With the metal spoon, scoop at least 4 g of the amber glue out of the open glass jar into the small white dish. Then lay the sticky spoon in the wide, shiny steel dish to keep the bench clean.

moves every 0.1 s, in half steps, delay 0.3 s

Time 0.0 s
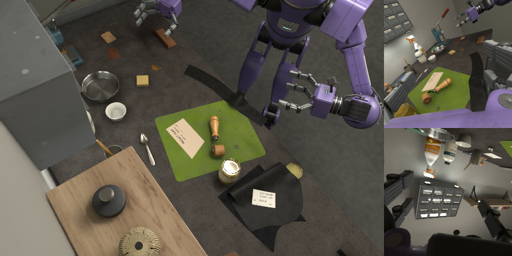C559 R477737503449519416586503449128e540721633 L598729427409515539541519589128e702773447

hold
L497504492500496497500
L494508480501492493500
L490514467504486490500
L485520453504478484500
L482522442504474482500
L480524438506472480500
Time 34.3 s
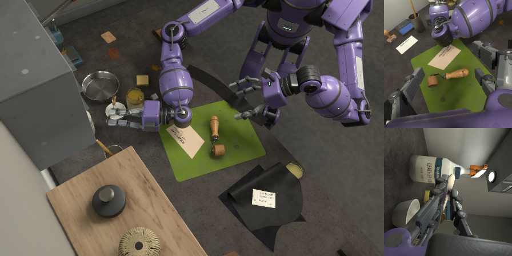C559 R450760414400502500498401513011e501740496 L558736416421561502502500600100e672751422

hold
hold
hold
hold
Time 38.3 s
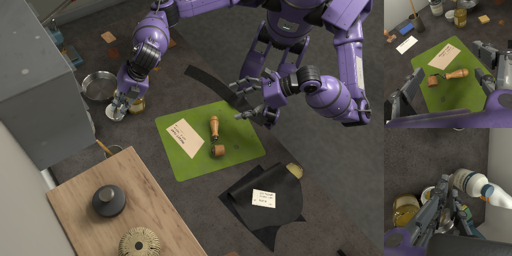C559 R454750417458588479411455489011e490723510 L558736416421561502502500600100e672751422

R520480517483476477500
R521484518483474480500
R521484521483474483500e491506551
R523486523483474483500e493506549
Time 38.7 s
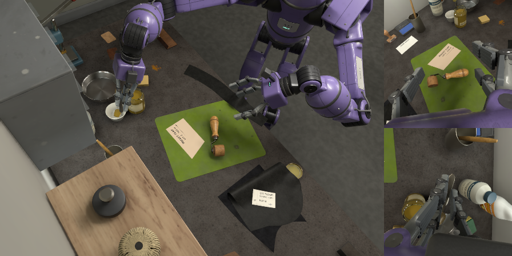C559 R458744420480591463407470478011e487722518 L558736416421561502502500600100e672751422

R523486526482472484500
R523488526482472484500
R521488524482472484500
R523488523482472484500
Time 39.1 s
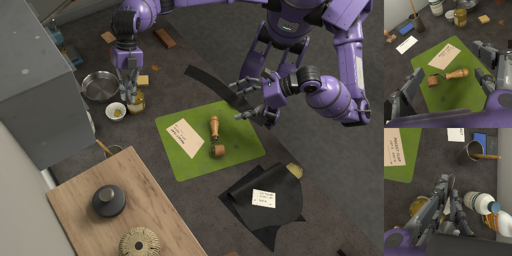C559 R463740424501586449409479464011e485723529 L558736416421561502502500600100e672751422

R524488524483472483500
R521488524483472483500
R520490523482474484500
R513496521480480483500
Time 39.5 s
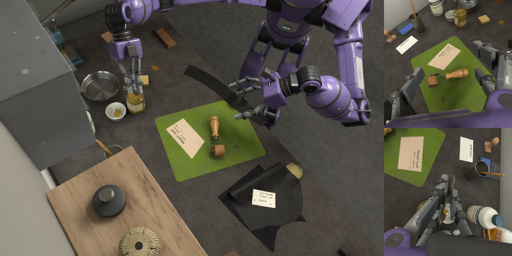C559 R468738430522576439417483447011e485727536 L558736416421561502502500600100e672751422

R504502521480484480500
R496510518480490477500
R490514516480496477500
R489514511485498482500
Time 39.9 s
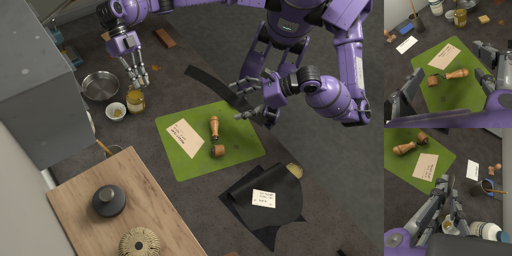C559 R472735435543563435426484435011e486734539 L558736416421561502502500600100e672751422

R490510507490500487500
R496504504496500493500
R499502501
hold
